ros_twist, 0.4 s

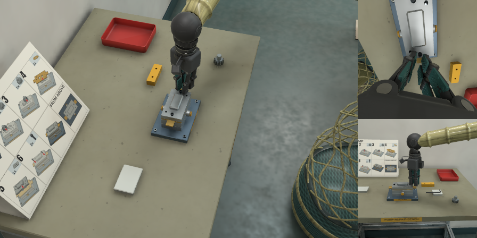R 824 15 99, 0 -1 -100, 71 -71 1, 14. Camera 931 1039 1132, -6 -65 -76, -100 8 0

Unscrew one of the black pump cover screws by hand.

twist: {linear: {x: -0.002, y: -0.001, z: -0.001}, angular: {x: 0.00, y: -0.02, z: -0.08}}
gripper: {position: 0.000}
